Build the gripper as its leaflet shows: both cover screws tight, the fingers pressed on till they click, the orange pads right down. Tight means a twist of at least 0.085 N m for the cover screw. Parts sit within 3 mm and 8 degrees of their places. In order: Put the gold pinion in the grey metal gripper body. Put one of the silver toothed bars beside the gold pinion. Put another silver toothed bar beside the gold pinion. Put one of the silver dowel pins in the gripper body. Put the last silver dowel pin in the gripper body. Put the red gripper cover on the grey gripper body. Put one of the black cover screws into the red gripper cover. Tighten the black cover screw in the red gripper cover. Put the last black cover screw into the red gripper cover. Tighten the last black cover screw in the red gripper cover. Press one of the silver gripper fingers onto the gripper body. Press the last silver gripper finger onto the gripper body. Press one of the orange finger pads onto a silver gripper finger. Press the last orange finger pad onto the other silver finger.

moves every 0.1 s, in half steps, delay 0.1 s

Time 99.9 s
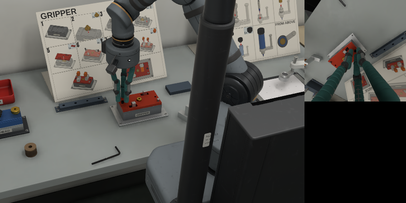C538 R488719531500600500414500450014e527611505

R500500500500384500500
R500500500500384500500e501508502
R498502501500382500500
R501500502500384500500
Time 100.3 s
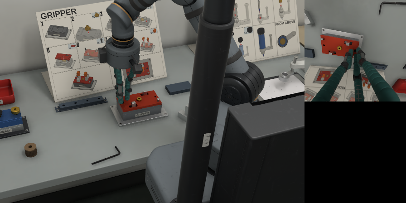C538 R488719531500600500483500401014e528611504

R500500500500384500500
R500500500500384500500
R500500500500384500500
R500500500500384500500
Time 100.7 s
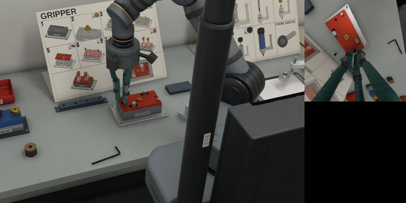C538 R488719531500600500564500423014e528611504

R500500500500384500500
R500500500500384500500
R500500500500382500500
R500500500500396500500
